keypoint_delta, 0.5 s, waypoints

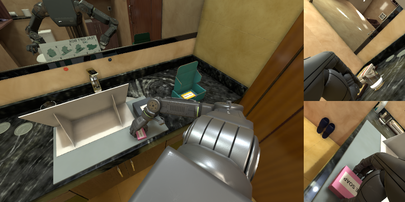R -63 621 371, 0 100 0, -91 0 -42, 44, tips 13 9 104, 18 65 105, 3 65 105, -11 65 102, -24 61 92. L -476 513 -23, -58 71 40, 58 70 -41, 0, tips 18 -36 68, 15 -37 103, 5 -37 63, -8 -34 56, -19 -33 50. Base. Head -53 45. Camera 648, 0 71 71, 100 0 0

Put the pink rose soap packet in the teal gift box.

R514410508484502491508500509t501512499i500491498m500497499r500499500l500500500 L500500500t501499500i500499500m500500500r500500500l500500501 B500500500 E500500
